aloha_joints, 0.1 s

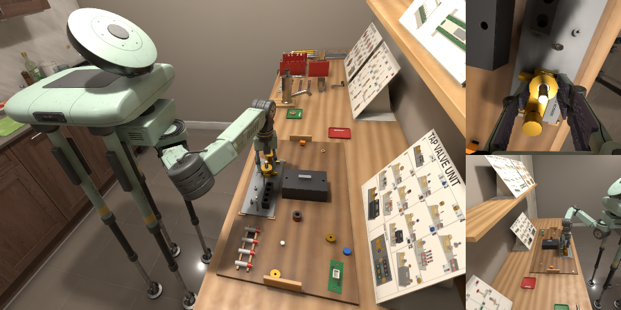R joints 57 110 -74 128 -64 90 150, 565 77 68, 0 0 -100, -97 -26 0, 43. Torso joints 609. Base. Camera 723 -694 727, -28 75 -60, 96 26 -12
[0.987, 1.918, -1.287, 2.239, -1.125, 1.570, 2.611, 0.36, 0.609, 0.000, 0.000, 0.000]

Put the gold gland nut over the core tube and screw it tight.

[0.988, 1.921, -1.290, 2.240, -1.125, 1.566, 2.627, 0.31, 0.609, 0.000, 0.000, 0.000]
